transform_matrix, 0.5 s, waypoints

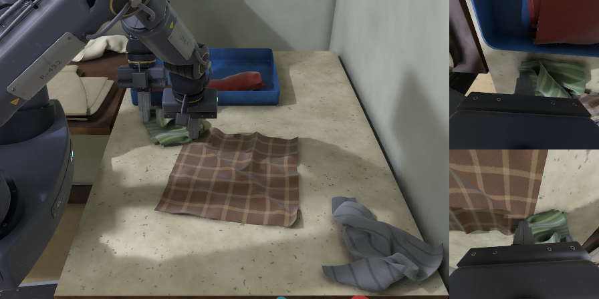R 426 157 29, 4 30 -95, -99 12 0, 0. L 316 256 17, -3 -29 -96, 99 -12 1, 0. Base. Camera 398 -712 611, 9 80 -59, 99 -11 0
right matrix: -0.116 -0.992 0.039 0.426 -0.946 0.122 0.300 0.157 -0.302 -0.002 -0.953 0.029; gripper: 0.000
left matrix: 0.120 0.992 -0.027 0.316 0.949 -0.122 -0.291 0.256 -0.292 0.009 -0.956 0.017; gripper: 0.000
base: 0.000 0.000 0.000

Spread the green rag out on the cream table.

right matrix: -0.116 -0.993 0.038 0.427 -0.949 0.122 0.291 0.159 -0.293 -0.002 -0.956 0.022; gripper: 0.005
left matrix: 0.116 0.993 -0.038 0.314 0.949 -0.122 -0.289 0.257 -0.292 -0.003 -0.956 0.012
